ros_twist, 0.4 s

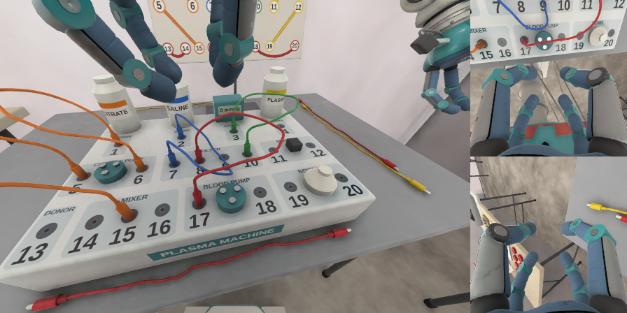R 420 -407 952, -70 -24 -67, 68 -52 -52, 44, tips 0 -29 123, 29 0 123, 0 29 123, -29 0 124. L 285 30 1028, 3 -20 -98, 81 -56 14, 40, tips 0 27 123, 27 0 123, 0 -27 123, -27 0 123. Base. Head 0 41. Camera 161 0 1052, 75 0 -66, 0 -100 0

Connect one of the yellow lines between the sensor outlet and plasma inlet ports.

right_twist: {linear: {x: -0.002, y: 0.006, z: -0.095}, angular: {x: 0.00, y: 0.00, z: 0.01}}
right_gripper: {position: 0.044}
right_thumb: {thumb_x: 0.000, thumb_y: 0.000, thumb_z: 0.000}
right_index: {index_x: 0.000, index_y: 0.000, index_z: 0.000}
right_middle: {middle_x: 0.000, middle_y: 0.000, middle_z: 0.000}
right_ring: {ring_x: 0.000, ring_y: 0.000, ring_z: 0.000}
left_twist: {linear: {x: -0.001, y: 0.001, z: 0.000}, angular: {x: 0.00, y: 0.00, z: 0.00}}
left_gripper: {position: 0.041}
left_thumb: {thumb_x: 0.000, thumb_y: 0.000, thumb_z: 0.000}
left_index: {index_x: 0.000, index_y: 0.000, index_z: 0.000}
left_middle: {middle_x: 0.000, middle_y: 0.000, middle_z: 0.000}
left_ring: {ring_x: 0.000, ring_y: 0.000, ring_z: 0.000}
cmd_vel: {linear: {x: -0.006, y: 0.001}, angular: {z: -0.020}}
head: {pan: 0.00, tilt: 0.00}
